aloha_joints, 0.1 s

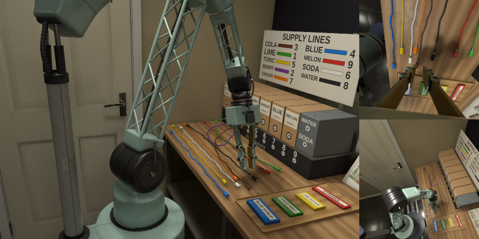R joints 67 18 134 -29 39 137, 116 -470 98, -33 -2 -94, 1 -100 1, 25. Torso joints 24. Base. Camera -791 156 638, 89 -32 -32, -33 -94 2
[1.171, 0.307, 2.332, -0.506, 0.687, 2.386, 0.14, 0.024, 0.000, 0.000, 0.000]

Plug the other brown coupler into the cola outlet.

[1.195, 0.337, 2.355, -0.536, 0.663, 2.443, 0.14, 0.024, 0.000, 0.000, 0.000]
